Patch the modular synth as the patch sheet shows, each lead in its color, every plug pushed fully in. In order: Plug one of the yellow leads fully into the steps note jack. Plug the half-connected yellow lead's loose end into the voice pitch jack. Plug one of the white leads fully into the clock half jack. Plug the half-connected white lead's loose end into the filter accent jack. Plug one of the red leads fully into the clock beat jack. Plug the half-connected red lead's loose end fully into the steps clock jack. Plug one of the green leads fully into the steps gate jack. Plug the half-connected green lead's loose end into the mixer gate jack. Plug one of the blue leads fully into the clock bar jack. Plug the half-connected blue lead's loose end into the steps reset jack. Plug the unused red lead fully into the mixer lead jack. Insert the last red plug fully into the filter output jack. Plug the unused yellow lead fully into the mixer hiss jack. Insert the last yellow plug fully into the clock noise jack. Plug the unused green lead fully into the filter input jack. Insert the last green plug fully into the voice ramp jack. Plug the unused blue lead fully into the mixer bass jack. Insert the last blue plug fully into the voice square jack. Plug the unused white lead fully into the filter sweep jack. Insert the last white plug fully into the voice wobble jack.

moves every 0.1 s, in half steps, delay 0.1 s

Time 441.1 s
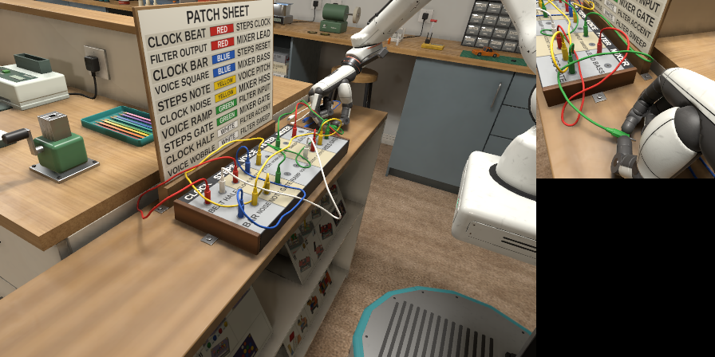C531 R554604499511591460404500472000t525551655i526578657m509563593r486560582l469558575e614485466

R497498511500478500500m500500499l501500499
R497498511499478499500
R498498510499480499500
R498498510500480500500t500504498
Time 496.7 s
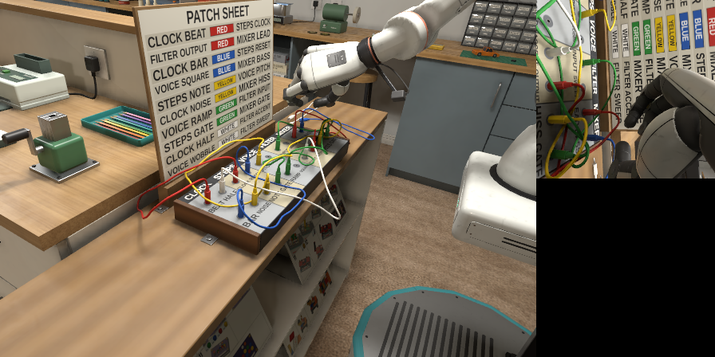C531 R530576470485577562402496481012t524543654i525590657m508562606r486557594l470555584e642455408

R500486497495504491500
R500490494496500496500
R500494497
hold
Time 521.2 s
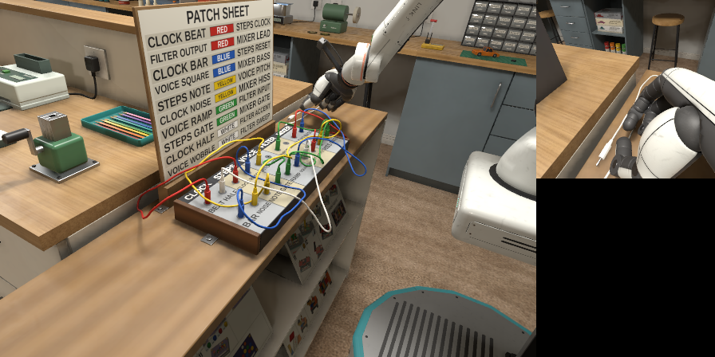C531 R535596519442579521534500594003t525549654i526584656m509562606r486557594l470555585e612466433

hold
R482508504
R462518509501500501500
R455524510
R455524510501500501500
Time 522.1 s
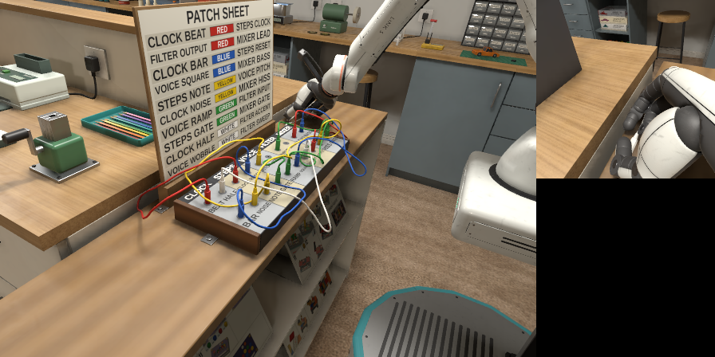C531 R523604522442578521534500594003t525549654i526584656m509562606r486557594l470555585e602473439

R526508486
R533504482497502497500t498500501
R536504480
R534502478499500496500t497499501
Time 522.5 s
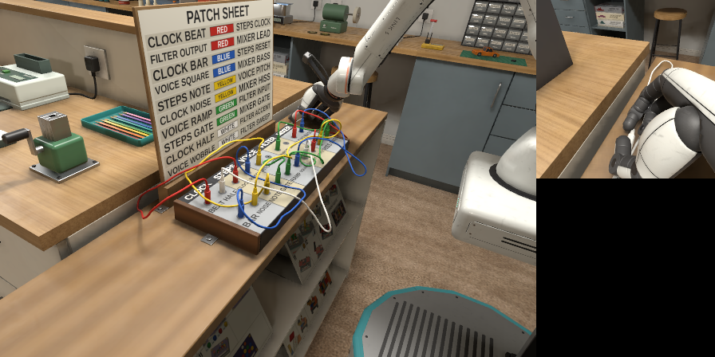C531 R528606519443580520535501594002t526550654i526584656m509562606r486557594l470555585e603472438

R530494482
R524484485t497499501
R517466492503500503500t498499501
R511452495503500506500t500499500
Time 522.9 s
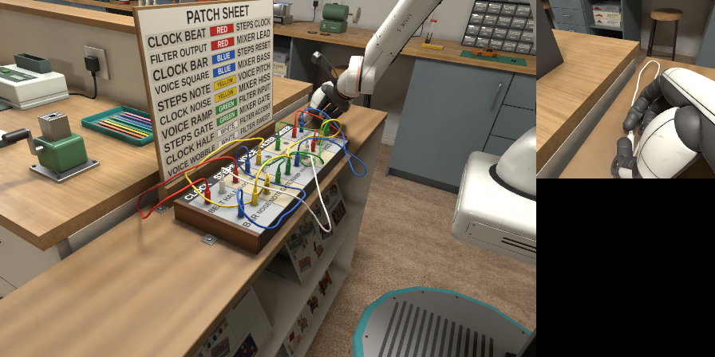C531 R534602515444580521535500594003t523549655i526584656m509562606r486557594l470555585e608468434

R514450492t502500499
R519458490501498501500
R511476495
hold
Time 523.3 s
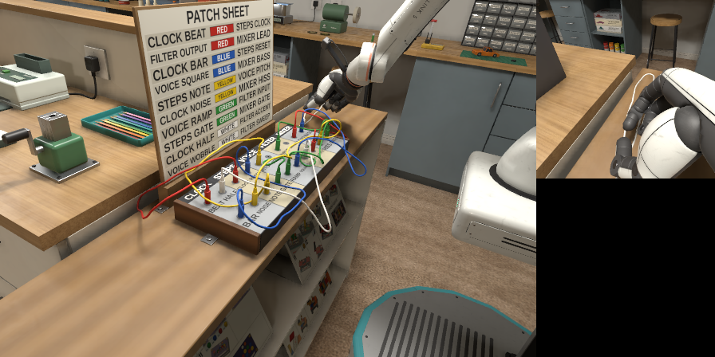C531 R537594514442579521534500594003t524549654i526584656m509562606r486557594l470555585e614464430

hold
hold
hold
R501498499503494500500t500496500i499503500
R501498499507486499500
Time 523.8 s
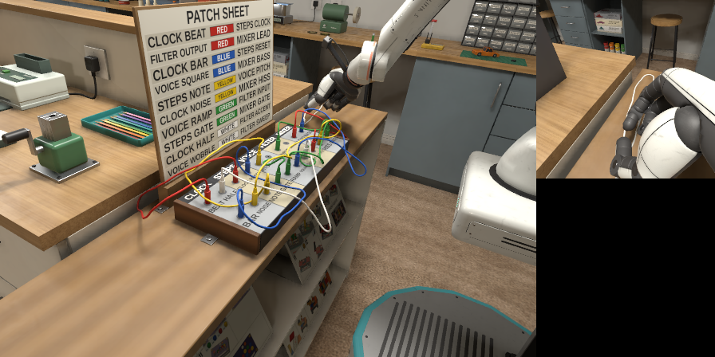C531 R537594514442579521534500594003t525549654i526584656m509562606r486557594l470555585e615463429

R503500500510480499500i499503500
R503502497510478499500
R503502497508476500500
R501500499507474502500
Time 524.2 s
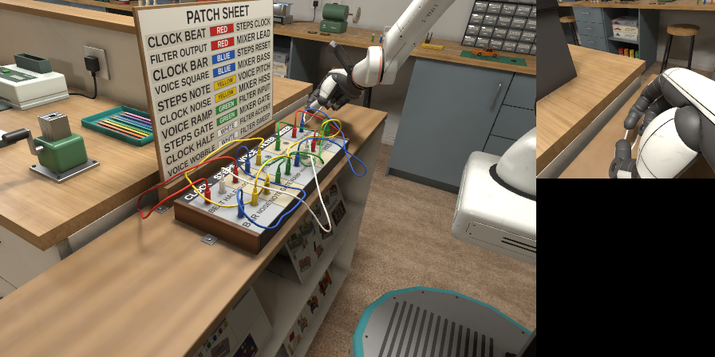C531 R537594513441578518521493598008t525545654i525588656m509562606r486557594l470555585e616463431

R501502499504474501500
R501502499503474503500
R503500500503476503500
R503500500503476503500
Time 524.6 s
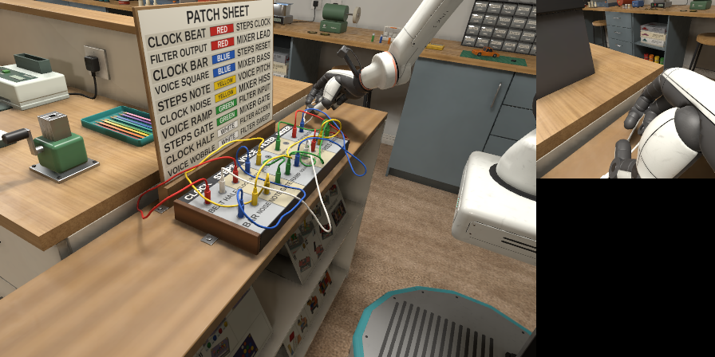C531 R537595513437577508499489599008t525545654i525588656m509562606r486557594l470555585e618464435

R501500499501474501500
R500500500499474501500
R501500501499474501500
R501502501499472499500
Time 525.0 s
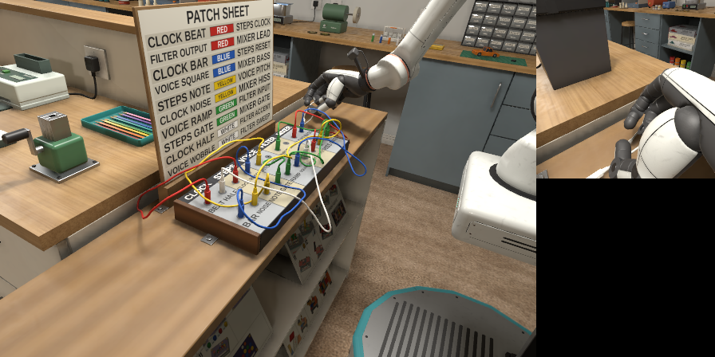C531 R536595512436577496480488597008t525545654i525588656m509562606r486557594l470555585e620465440

R499500501499472499500
R499500501500472497500
R500500500500470494500
R499498501500470492500
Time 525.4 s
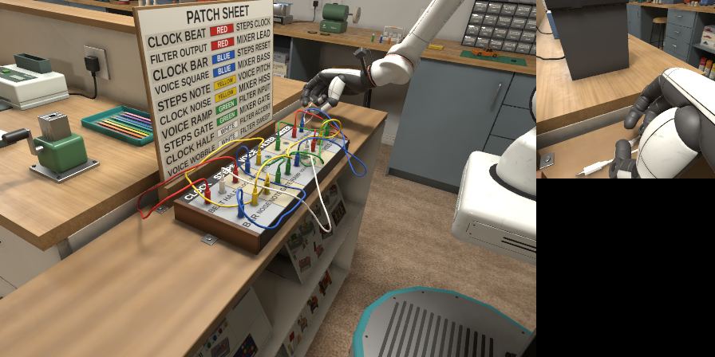C531 R536596511439578484462489592008t525545654i525588656m509562606r486557594l470555585e621467444

R499496501502470490500
R497498500503468489500
R496498498503468486500
R494498500505468485500
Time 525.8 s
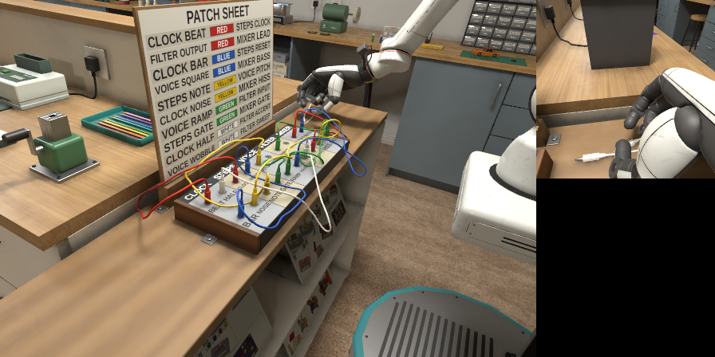C531 R536596511453583470438493578008t525545654i525588656m509562606r486557594l470555585e621469449

R496498498506470483500
R497498497509474483500
R497496497509480486500
R497498497504486490500
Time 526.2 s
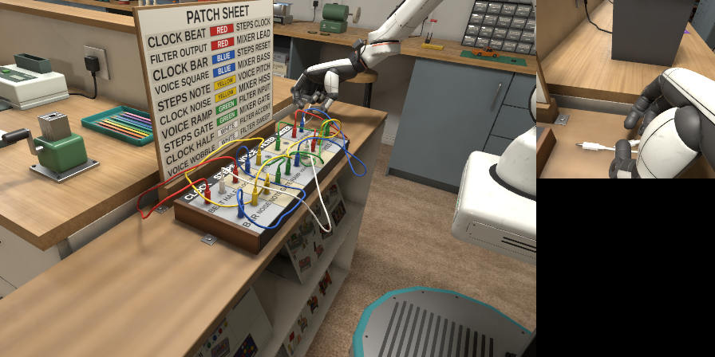C531 R536597510469589466423498564008t525545654i525588656m509562606r486557594l470555585e620470450

R499498499501492496500
hold
hold
R493506481503494500500
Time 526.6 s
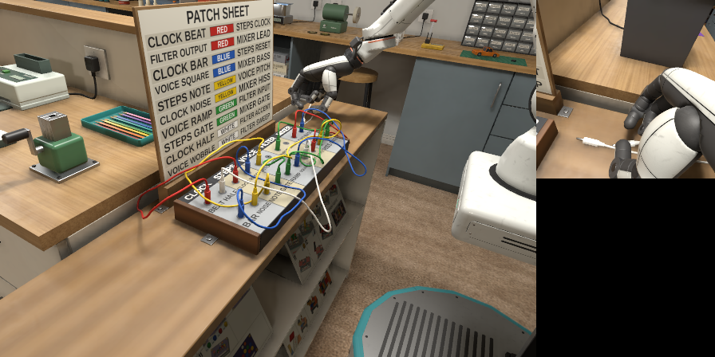C531 R536597510475591466419500559008t525545654i525588656m509562606r486557594l470555585e619471450

R484516466503490500500
R480522459501488501500
R482522461501488501500
R486522471501492501500
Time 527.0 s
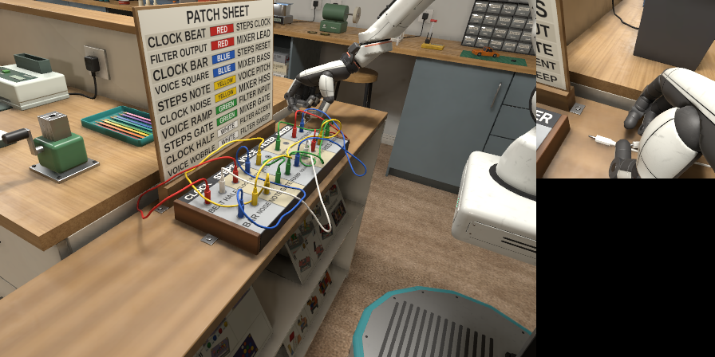C531 R533600505477591465415499553008t525545654i525588656m509562606r486557594l470555585e617472450

R493522484499496501500
R497524491497498500500
R497522494499500499500
R499512496499502499500
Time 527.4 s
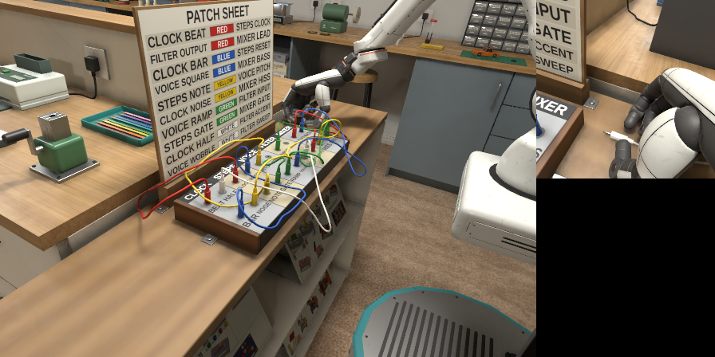C531 R530606500479591464413499549008t525545654i525588656m509562606r486557594l470555585e614474453

hold
hold
Rt500506501i501496501
R503500500
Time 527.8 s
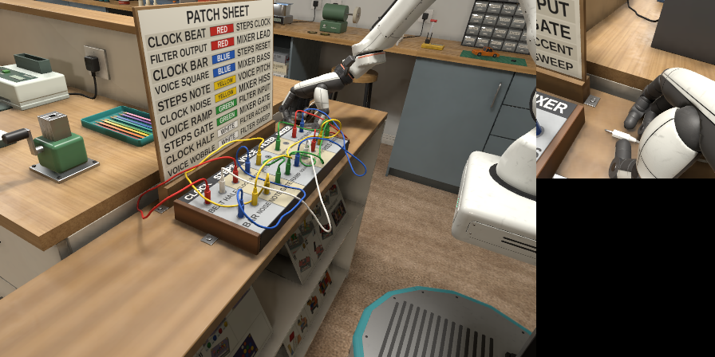C531 R530607500479591463413500550008t525546654i525587656m509562606r486557594l470555585e613475453

Ri500495500
Rt499503500i500495500
Rt499502500i500495500
Rt499502500i501495500
